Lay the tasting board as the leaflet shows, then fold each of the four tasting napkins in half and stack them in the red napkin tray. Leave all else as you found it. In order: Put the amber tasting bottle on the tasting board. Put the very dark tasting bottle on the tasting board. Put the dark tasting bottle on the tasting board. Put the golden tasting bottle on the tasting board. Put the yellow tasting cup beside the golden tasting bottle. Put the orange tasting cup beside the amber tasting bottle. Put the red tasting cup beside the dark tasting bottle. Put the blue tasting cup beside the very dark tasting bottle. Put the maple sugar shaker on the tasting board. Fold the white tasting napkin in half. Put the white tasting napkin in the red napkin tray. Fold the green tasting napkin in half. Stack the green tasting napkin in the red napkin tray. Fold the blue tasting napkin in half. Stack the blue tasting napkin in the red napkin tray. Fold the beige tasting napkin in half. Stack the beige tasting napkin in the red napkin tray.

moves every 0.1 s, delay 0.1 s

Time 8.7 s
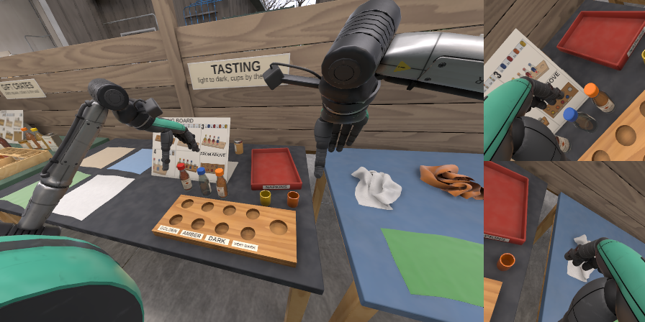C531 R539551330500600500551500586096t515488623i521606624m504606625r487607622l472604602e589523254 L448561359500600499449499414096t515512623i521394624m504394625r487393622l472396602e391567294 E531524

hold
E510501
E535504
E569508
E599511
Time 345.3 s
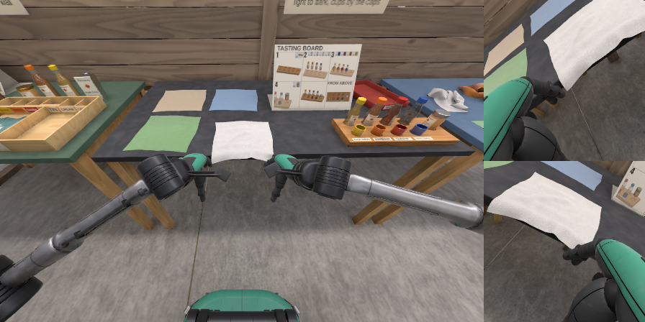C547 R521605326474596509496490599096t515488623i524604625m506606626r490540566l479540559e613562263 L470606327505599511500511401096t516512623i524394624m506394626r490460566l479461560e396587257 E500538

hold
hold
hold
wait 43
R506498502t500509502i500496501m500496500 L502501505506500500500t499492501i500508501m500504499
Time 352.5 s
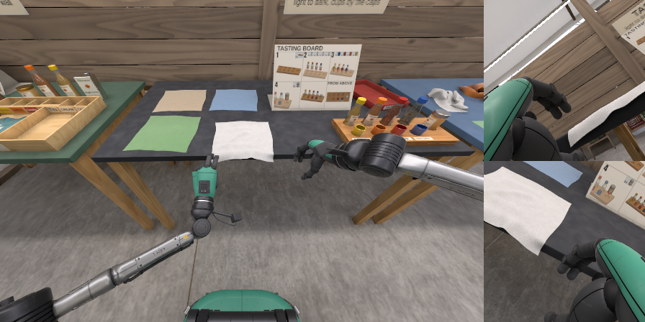C547 R545599335476596510496489599050t515514624i524579625m506579625r490540566l479540559e622550250 L474617350503542591501591458050t515486624i523421625m506421625r490459566l479461560e406598247 E500538

R495500499498502505500
R491501499497503508500
R487501498496505512500
R483500497494507516500
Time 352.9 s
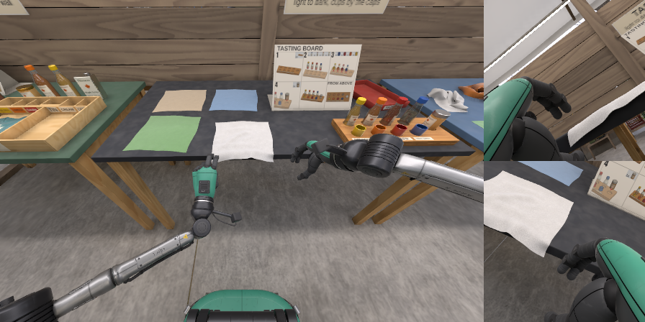C547 R542599334467594507500492600050t515514624i524579625m506579625r490540566l479540559e622550250 L474617350503542591500591458050t515486624i523421625m506421625r490459566l479461560e406598247 E500538

R480499496493508519500
R478499496491509522500
R475498496489511525500
R474496496487513528500
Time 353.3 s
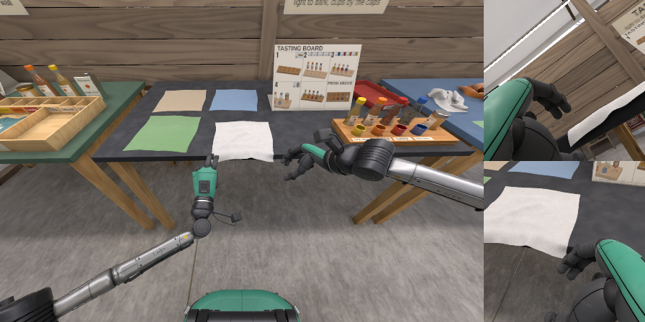C547 R532599333442581503514506599050t515514624i524579625m506579625r490540566l479540559e621553251 L474617350503542591501591458050t515486624i523421625m506421625r490459566l479461560e406598247 E500538

R474494497484514530500
R474492497482515533500
R474490498479516535500
R476489498476516537500e496510502
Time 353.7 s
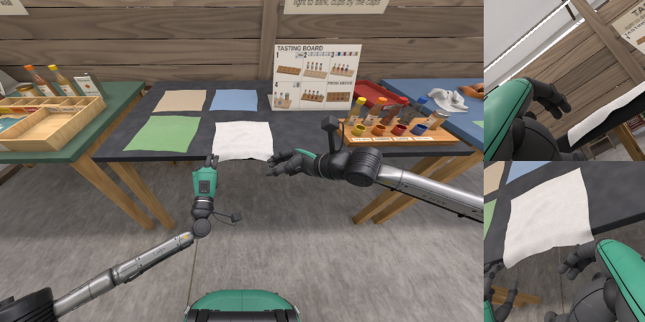C547 R519595331412547503524539589050t515514624i524579625m506579625r490540566l479540559e620557252 L474617350503542591501591458050t515486624i523421625m506421625r490459566l479461560e406598247 E500538

R479488500473517539500e496510502
R482488502471518540500e495513500
R485488504468518541500e494515499
R489488505466518542500e494515498
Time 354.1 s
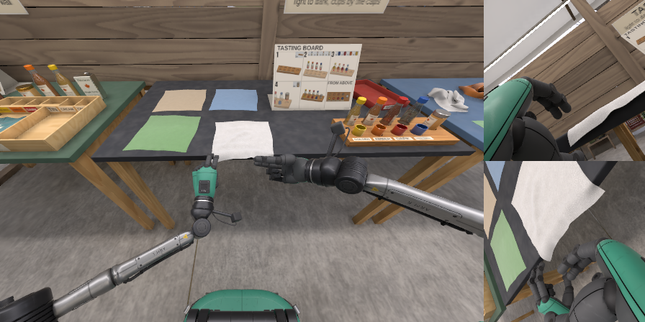C547 R510588332402495520508580559050t515514624i524579625m506579625r490540566l479540559e618562252 L474617350503542591501591458050t515486624i523421625m506421625r490459566l479461560e406599247 E500538

R493491506463517543500e495515497
R497494508462516544500e494516497
R501497509461515544500e494516495
R503499509461514545500e493516494
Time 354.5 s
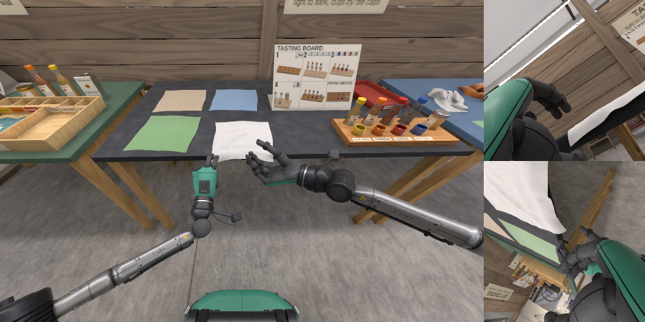C547 R508583337428459556459590514050t515514624i524579625m506579625r490540566l479540559e615569251 L474617350503542591501591458050t515486624i523421625m506421625r490459566l479461560e406598247 E500538

R506502508461513545500e493516493
R507506508461512546500
R509510508462511546500
R510510507464510546500e493514491
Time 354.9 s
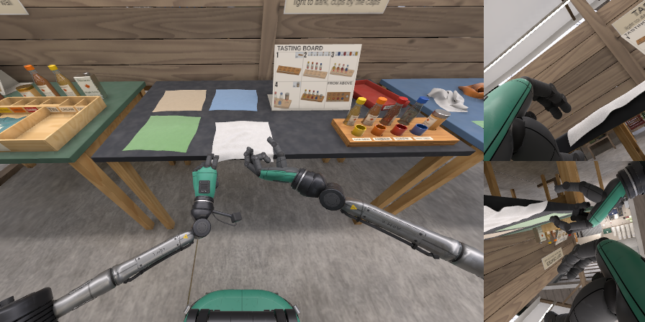C547 R513584342470467590411543486050t515514624i524579625m506579625r490540566l479540559e612576249 L474617350503542591501591458050t515486624i523421625m506421625r490459566l479461560e406598247 E500538

R510512505466509545500e492516489
R511514504467509544500
R512515503470509544500
R512515503473509542500e493512490
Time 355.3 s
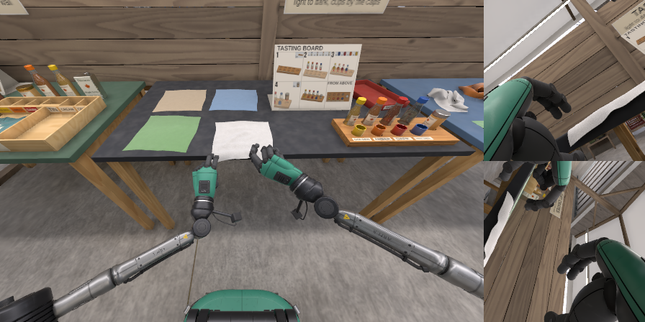C547 R519591345493505600404472495050t515514624i524579625m506579625r490540566l479540559e609582245 L474617350503542591501591458050t515486624i523421625m506421625r490459566l479461560e406598247 E500538

R512516501476508540500e493510491
R512515501479508538500e493510490
R512514500481509536500e493509490
R511513500483508533500e494508491
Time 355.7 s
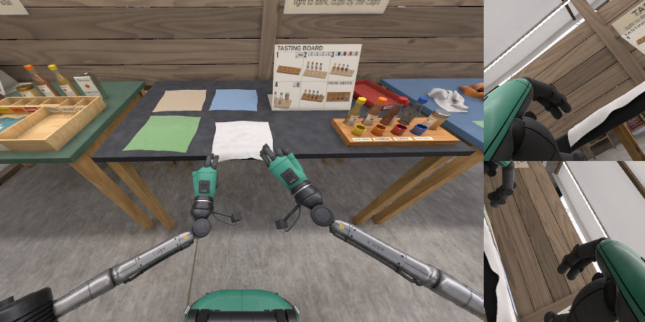C547 R524599346493535593437426523050t515514624i524579625m506579625r490540566l479540559e606586240 L474617350503542591501591458050t515486624i523421625m506421625r490459566l479461560e406598247 E500538

R511512499486508530500e495507491
R511512499488507527500e495507492
R509510499490507523500e496506493
R508509499492506519500e496505494
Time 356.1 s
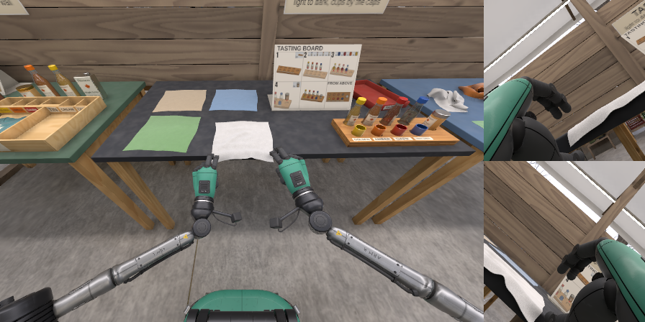C547 R528605345484549586476414545050t515514624i524579625m506579625r490540566l479540559e604589236 L474617350503542591501591458050t515486624i523421625m506421625r490459566l479461560e406598247 E500538

R507506499495505515500e497503495
R506505498496504511500
R503503499497503507500
R501502500498501504500
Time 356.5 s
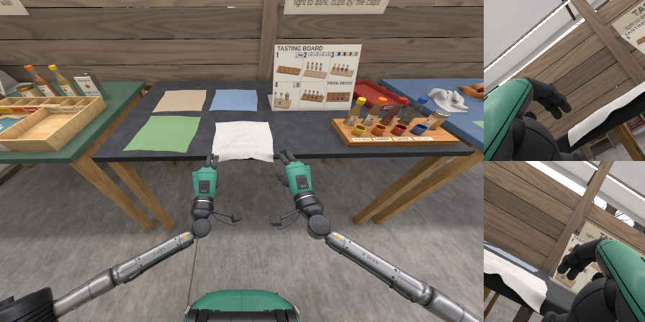C547 R531608344479552583498415552050t515514624i524579625m506579625r490540566l479540559e603591234 L474617350503542591501591458050t515486624i523421625m506421625r490459566l479461560e406598247 E500538

hold
R500500499500500500500
hold
hold
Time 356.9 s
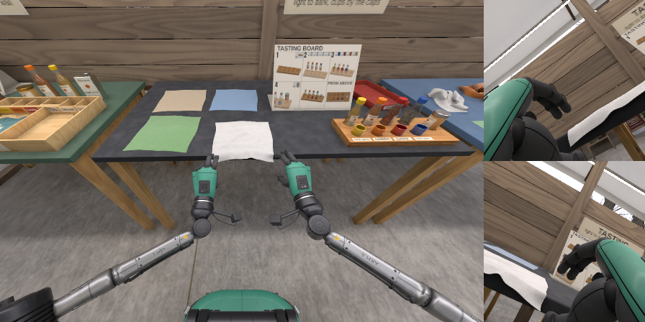C547 R531608344479552583500415553050t515514624i524579625m506579625r490540566l479540559e602591234 L474617350503542591501591458050t515486624i523421625m506421625r490459566l479461560e406598247 E500538

hold
R497504507502501499500 L500500503
R494509513504501499500 L500501507
R491511515504501500500 L499501509
R492510516504501500500 L499501508500501500500
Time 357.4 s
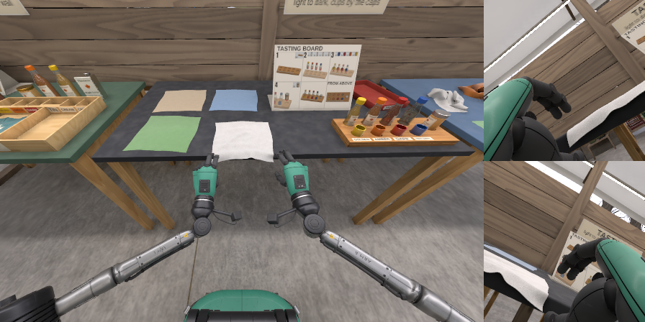C547 R530610347480550584500414551050t515514624i524579625m506579625r490540566l479540559e599594235 L474617352503542591500591458050t515486624i523421625m506421625r490459566l479461560e406599248 E500538

R492510515504501499500 L500501507
R492510515504501499500 L500500507
R492510515504501499500 L500500508
R493510515504501500500 L499501508500501500500
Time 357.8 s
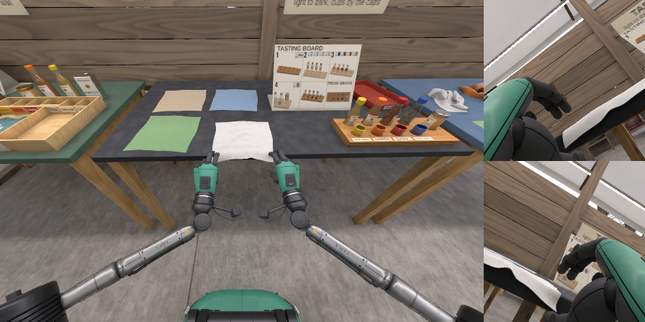C547 R526614354482545588500411545050t515514624i524579625m506579625r490540566l479540559e592598240 L474618355504542591500591458050t515486624i523421625m506421625r490459566l479461560e407599249 E500538

R496506514 L500500509
R498501512 L500499511
R500499511 L500498512
R500498512 L500499512
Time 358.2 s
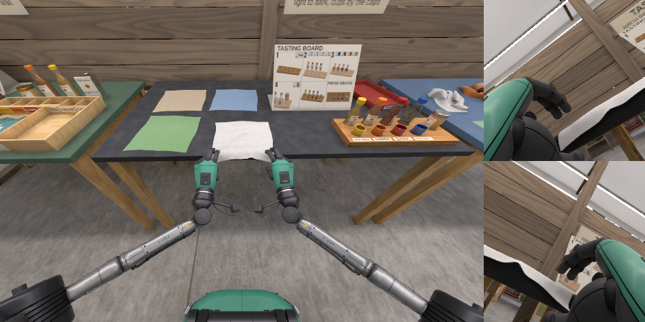C547 R524617360482541589500409542050t515514624i524579625m506579625r490540566l479540559e587600245 L474618359505542591500591458050t515486624i523421625m506421625r490459566l479461560e409598252 E500538

R500499512 L500499512
R500498511 L500498511e502498509
R500496506 L500495506
R500492501 L500492501
